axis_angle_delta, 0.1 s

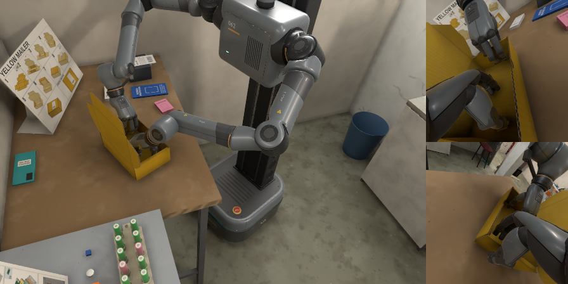R 514 -224 847, 10 -14 -99, 1 99 -14, 38, tips 16 20 123, 26 74 125, 6 74 125, -13 40 67. L 536 -75 818, 1 -1 -100, -43 90 -1, 61, tips 16 -7 123, 27 -84 125, 6 -84 124, -13 -40 65. Base. Camera 908 673 1743, -48 -49 -72, -75 66 5

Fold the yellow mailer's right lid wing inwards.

right position: 0.0 -0.1 1.7; rotation: 0.14 0.99 0.07 0.1; gripper: 4.0; thumb: 0.0 -0.2 0.0; index: 0.0 0.2 0.0; middle: 0.0 0.2 0.0; ring: 0.0 0.0 0.0
left position: 0.0 0.2 -1.3; rotation: -0.99 -0.01 0.15 0.6; gripper: 5.8; thumb: 0.1 -0.3 0.1; index: 0.0 0.0 0.0; middle: 0.0 -0.1 0.1; ring: 0.0 0.0 -0.1
base: 0.0 0.0 0.0
